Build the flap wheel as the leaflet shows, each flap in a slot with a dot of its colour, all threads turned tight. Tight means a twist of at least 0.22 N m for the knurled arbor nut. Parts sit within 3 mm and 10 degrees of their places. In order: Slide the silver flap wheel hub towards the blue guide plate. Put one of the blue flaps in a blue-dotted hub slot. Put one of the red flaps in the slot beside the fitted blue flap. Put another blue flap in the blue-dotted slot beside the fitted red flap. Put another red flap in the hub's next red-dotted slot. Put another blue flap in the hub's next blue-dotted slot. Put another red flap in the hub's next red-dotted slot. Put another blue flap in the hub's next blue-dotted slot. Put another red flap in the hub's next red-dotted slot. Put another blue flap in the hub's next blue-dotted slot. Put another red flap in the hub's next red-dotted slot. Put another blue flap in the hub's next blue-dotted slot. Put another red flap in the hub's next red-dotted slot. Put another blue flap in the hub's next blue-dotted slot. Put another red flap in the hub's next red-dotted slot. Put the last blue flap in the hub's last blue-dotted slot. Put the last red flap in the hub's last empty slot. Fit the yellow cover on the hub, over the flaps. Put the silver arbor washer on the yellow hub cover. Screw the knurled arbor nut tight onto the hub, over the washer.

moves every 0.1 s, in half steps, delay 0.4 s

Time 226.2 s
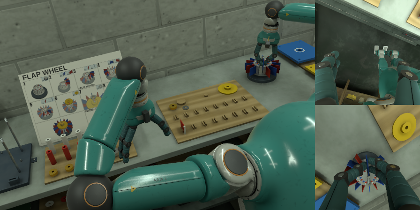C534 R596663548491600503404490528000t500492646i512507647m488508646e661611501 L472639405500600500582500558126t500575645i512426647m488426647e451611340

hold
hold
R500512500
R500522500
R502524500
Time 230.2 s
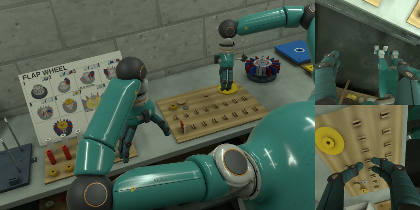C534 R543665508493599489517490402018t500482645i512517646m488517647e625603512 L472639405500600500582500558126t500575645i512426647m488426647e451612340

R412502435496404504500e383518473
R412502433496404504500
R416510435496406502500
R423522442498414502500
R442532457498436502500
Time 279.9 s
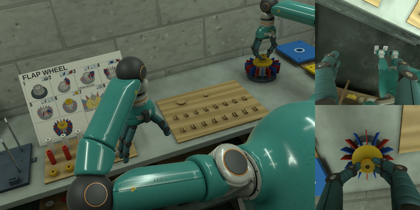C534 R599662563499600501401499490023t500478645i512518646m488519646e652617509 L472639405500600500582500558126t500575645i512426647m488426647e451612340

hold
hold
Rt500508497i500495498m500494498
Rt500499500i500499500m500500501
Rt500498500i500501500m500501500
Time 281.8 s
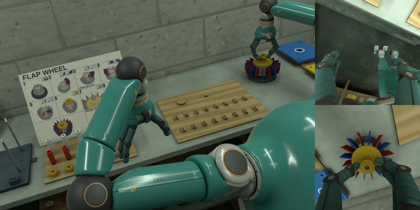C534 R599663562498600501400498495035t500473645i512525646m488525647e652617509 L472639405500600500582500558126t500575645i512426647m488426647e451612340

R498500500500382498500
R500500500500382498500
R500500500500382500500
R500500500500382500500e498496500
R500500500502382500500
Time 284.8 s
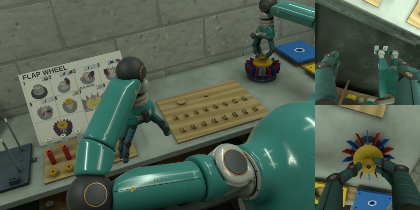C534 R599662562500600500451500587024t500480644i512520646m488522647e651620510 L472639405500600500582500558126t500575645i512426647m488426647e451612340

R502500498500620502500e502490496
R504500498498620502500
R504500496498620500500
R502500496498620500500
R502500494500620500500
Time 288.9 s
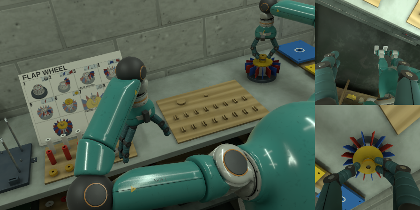C534 R599662562500600500405500532033t500475645i512524646m488526647e651616509 L472639405500600500582500558126t500575645i512426647m488426647e451612340

R498500500500382498500e498498500
R500500500500382498500
R500500500500382500500
R500500500500382500500t500500499
R498500500500382500500
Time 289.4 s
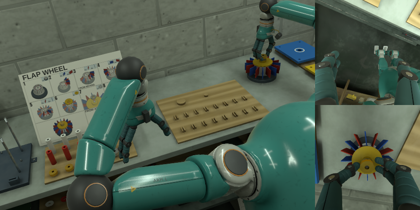C534 R599662562500600500424500435035t500474646i512525646m488526646e651617510 L472639405500600500582500558126t500575645i512426647m488426647e451612340

R498500500502384500500t500501499e500498500
R500500500502384500500
R502498498500382498500t500502500
R502500500500382498500t500501500
R500502500500382498500
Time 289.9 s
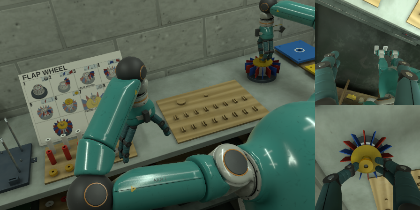C534 R599662562500600500523500403036t500472645i512525646m488526646e651618510 L472639405500600500582500558126t500575645i512426647m488426647e451612340

R500500500500382500500t500501500e500498500
R500500500500382500500
R500500500500384500500
R500500500500384498500
R500500500500382500500
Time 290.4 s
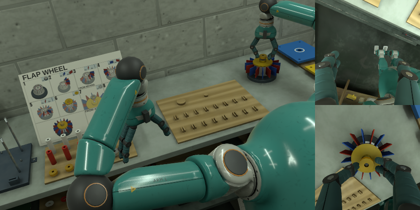C534 R599663562500600500597500476035t500473645i512525646m488526646e651618510 L472639405500600500582500558126t500575645i512426647m488426647e451612340

R500500500500382500500
R500500500500382500500e500496498
R500500500500382500500
R500498500502384500500
R500500500500392498500t500502500i500499500m500499500
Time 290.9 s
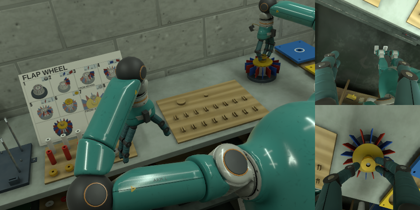C534 R599662562500600500565500576035t500474645i512525646m488526646e651619510 L472639405500600500582500558126t500575645i512426647m488426647e451612340

R500500500500408498500t500505499i500496499m500496499
R500500500500436500500t500509497i500493498m500492498
R500500500500470500500t500506500i500494500m500494500
Rt500504501i500501501m500501501
Rt500503499i500496499m500497499
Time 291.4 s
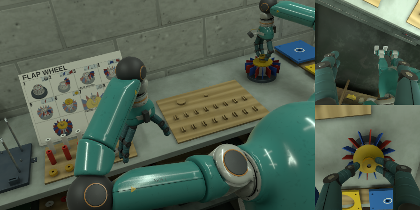C534 R599662562500600500465500594034t500474645i512525646m488526646e651619510 L472639405500600500582500558126t500575645i512426647m488426647e451612340

Rt500510496i500491497m500491497
Rt500513495i500488496m500488496
R500500500500518500500t500512495
R500500498500548500500t500514495i500488497m500488497
R500500498500578500500
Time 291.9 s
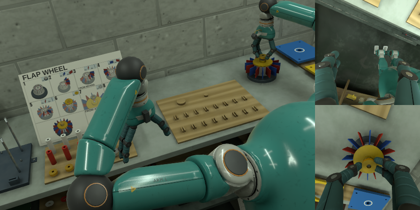C534 R599662562500600500439500579027t500479645i512523647m488523647e651619510 L472639405500600500582500558126t500575645i512426647m488426647e451612340

R500500500500602502500e500490498
R500500500500614502500t500513495m500487496
R500500500500618500500
R502500498500618500500
R502500498500618502500
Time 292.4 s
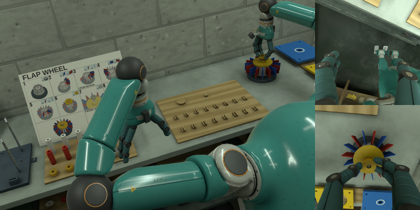C534 R599662562500600500468500595024t500481644i512522646m488522646e651620510 L472639405500600500582500558126t500575645i512426647m488426647e451612340

R502500498498618502500
R502500498498618500500
R504500496498618500500e500492498
R504500496500618500500
R502500496500618502500m500490497
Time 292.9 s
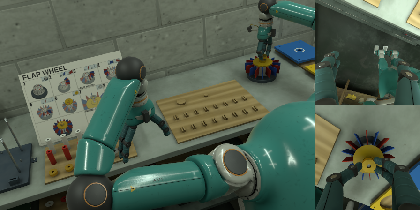C534 R598662562500600501569500573024t500481644i512522646m488522646e651619510 L472639405500600500582500558126t500575645i512426647m488426647e451612340

R502500496498618502500
R502500494498618502500
R502500494498618500500
R500500494498618500500e500494498
R500500494498618500500
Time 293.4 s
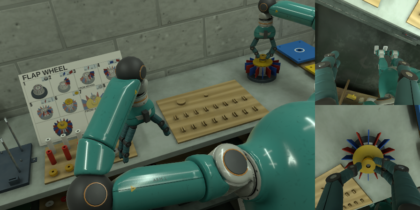C534 R598663563500600501596500471024t500480645i512521646m488520646e651618510 L472639405500600500582500558126t500575645i512426647m488426647e451612340

R500500494500618502500
R500500496500618502500
R500500496498618502500i500491497m500493498
R500500496498618502500
R500500496498618500500e498492498
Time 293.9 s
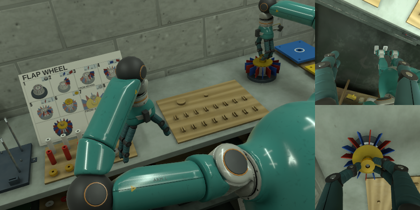C534 R599663563500600500518500402024t500478645i512520646m488519646e651617510 L472639405500600500582500558126t500575645i512426647m488426647e451612340

R498500496500618500500
R498500496500618500500
R500500496500618502500
R498500496500608502500
R498500496500592502500
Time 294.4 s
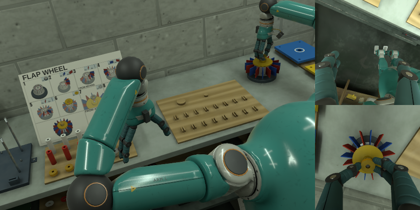C534 R599663563500600500420500440024t500478645i512520646m488520646e651617510 L472639405500600500582500558126t500575645i512426647m488426647e451612340

R498500496500562502500m500490497
R498500498498528500500
hold
R498500498500500500500
hold
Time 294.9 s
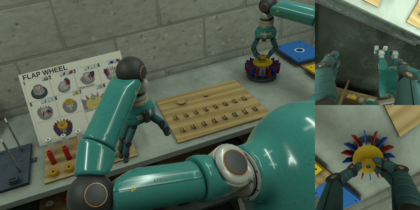C534 R599663562500600501407500537024t500479645i512521646m488521646e651617509 L472639405500600500582500558126t500575645i512426647m488426647e451612340

hold
Rt500507497i500494498m500495498
Rt500501500i500499500m500499500
Rt500499500i500501500m500501500
Rt500497500i500503500m500503500
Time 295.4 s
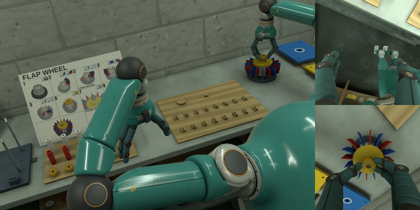C534 R599663562500600500413500549026t500479645i512522646m488522646e651617509 L472639405500600500582500558126t500575645i512426647m488426647e451612340

hold
Ri500502500
Rt500499500m500501500
hold
R500500500500482500500
R500500500500452500500t500499500e500494498
R500502500500422500500t500498500
R500500500500400500500
R502500500500388498500
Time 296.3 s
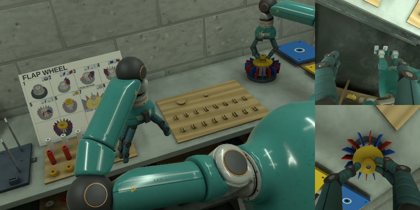C534 R599663562500600500412500547032t500476645i512525646m488525646e651617509 L472639405500600500582500558126t500575645i512426647m488426647e451612340

R500500500500382498500i500501500
R500500500500382500500
R500500500500382500500t500500501
R500500500500382498500e500496498
R498500500502382498500
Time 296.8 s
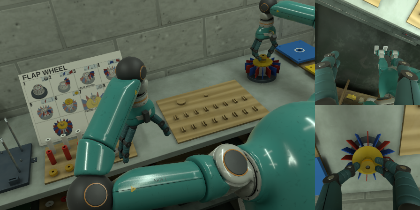C534 R599663562500600500406500465034t500474645i512525646m488525646e651617509 L472639405500600500582500558126t500575645i512426647m488426647e451612340

R498498500500382500500
R502500500500382500500
R500500500500382500500
R500500498500382498500t500501499
R500500498500382498500t500501499
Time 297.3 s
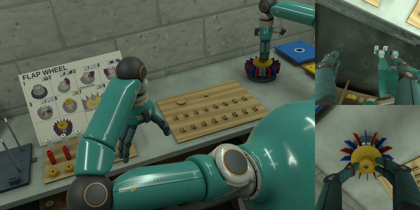C534 R599663562500600500489500401035t500473646i512525646m488525646e651617509 L472639405500600500582500558126t500575645i512426647m488426647e451612340

R500500500500382500500e500494498
R500500500500384500500t500502499
R500498500502384500500t500501500
R500502500500382498500
R500502500500382498500
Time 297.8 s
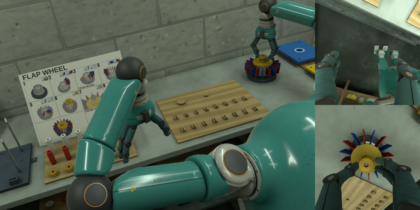C534 R599663562500600500584500446035t500473645i512525646m488525646e651618510 L472639405500600500582500558126t500575645i512426647m488426647e451612340

R500500500500382500500t500499500
R502498500500382500500
R500500500500382500500
R500500500500382500500e500494498
R500500500500382498500
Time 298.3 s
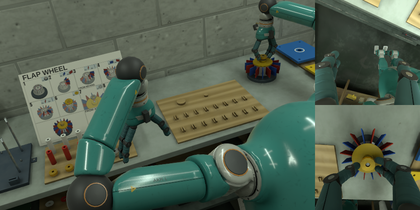C534 R599663562500600500587500550034t500474645i512525646m488525646e651618510 L472639405500600500582500558126t500575645i512426647m488426647e451612340

R500498500500382500500
R500502500500392500500t500501500i500499500m500499500
R500500500500408500500t500506499i500496499m500496499
R500500500500436498500t500507500i500493500m500493500
R500500500500470500500t500511500i500489500m500501500
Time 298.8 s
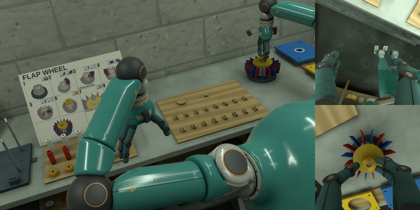C534 R599663562500600500494500600035t500473645i512526646m488525646e651618510 L472639405500600500582500558126t500575645i512426647m488426647e451612340

Rt500503500i500501500m500499500
R500500498t500502498i500498498m500495498
Rt500507496i500494497m500490497
Ri500492498m500490497
R500500500500518500500t500508497i500492498m500489497
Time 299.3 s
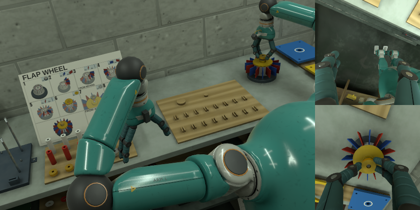C534 R599663562500600500439500579026t500480646i512521647m488524647e651619510 L472639405500600500582500558126t500575645i512426647m488426647e451612340

R500498500500548500500t500509497
R500498500500578500500
R500500498500602500500m500489497
R500500498500614500500t500510497i500492498e500492498
R502498498500618500500t500511496i500491497m500488496
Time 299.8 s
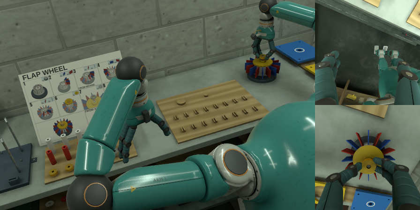C534 R599663562500600500447500585024t500480644i512520646m488523646e651619510 L472639405500600500582500558126t500575645i512426647m488426647e451612340

R502498498500618502500t500513495i500490497m500486496
R502500498500618502500
R502500498498618500500
R504500498498618500500
R504500496500618500500e502492496
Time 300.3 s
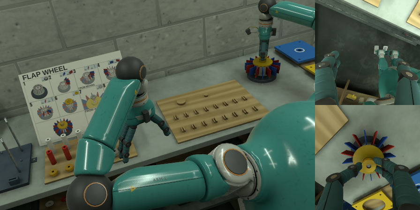C534 R598663562500600500542500591024t500481644i512521646m488523646e651619510 L471639405500600500582500558126t500575645i512426647m488426647e451611340

R504500496500618500500
R502500496498618502500
R502500494498618502500
R502500494498618502500
R502500494498618500500m500489497
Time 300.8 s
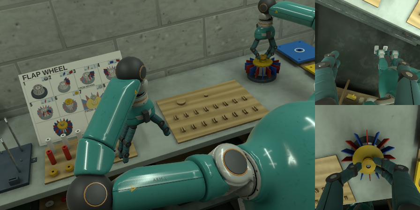C534 R598663563500600501600500504024t500480644i512520646m488522646e651618510 L472639405500600500582500558126t500575645i512426647m488426647e451612340

R500500494500618500500e500492498
R500500496500618500500i500494498m500490497
R500498496498618502500
R500500496498618502500
R500500496500618502500
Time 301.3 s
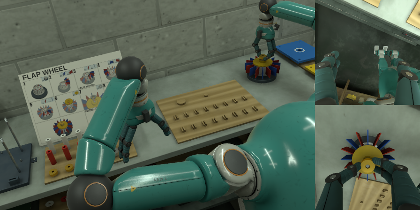C534 R599663563500600500549500413024t500479645i512518645m488520646e651618510 L472639405500600500582500558126t500575645i512426647m488426647e451612340

R500500496500618500500
R500500496498618500500e500490496
R498500496498618502500
R500500496500618502500
R500500496500618502500
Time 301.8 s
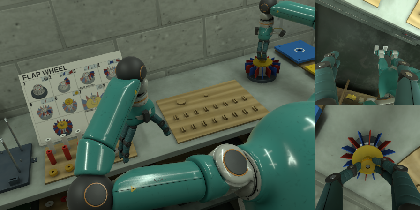C534 R599663563500600501444500417024t500479645i512518645m488521646e651617510 L472639405500600500582500558126t500575645i512426647m488426647e451612340

R498500498500608500500
R498500498498592500500
R500500498500564502500
R500500498500530500500
hold
